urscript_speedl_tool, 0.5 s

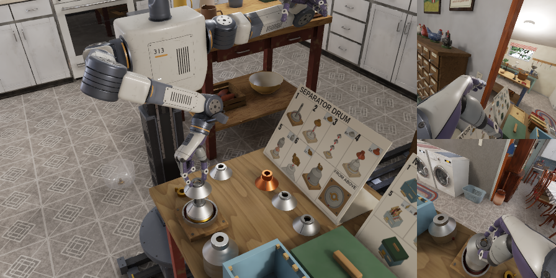R -72 741 839, 20 93 -32, -84 -2 -55, 19, tips 14 23 124, 15 69 126, 7 44 68, -10 42 59, -22 41 54. L 263 357 1124, 3 53 -85, -96 24 11, 96, tips 15 12 123, 21 -106 124, 4 -106 125, -13 -107 122, -28 -104 102. Camera 913, -3 58 82, 100 5 0

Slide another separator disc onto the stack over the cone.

speedl(in_tool([-0.017, -0.001, 0.042, 0.00, 0.00, 0.00]), a=5) # right
rq_move(246) # right
set_thumb([0.000, 0.000, 0.000]) # right
set_index([0.000, 0.000, 0.000]) # right
set_middle([0.000, 0.000, 0.000]) # right
set_ring([0.000, 0.000, 0.000]) # right
set_little([0.000, 0.000, 0.000]) # right
speedl(in_tool([0.000, 0.000, 0.000, 0.00, 0.00, 0.00]), a=5) # left
rq_move(0) # left
set_thumb([0.000, 0.000, 0.000]) # left
set_index([0.000, 0.000, 0.000]) # left
set_middle([0.000, 0.000, 0.000]) # left
set_ring([0.000, 0.000, 0.000]) # left
set_little([0.000, 0.000, 0.000]) # left
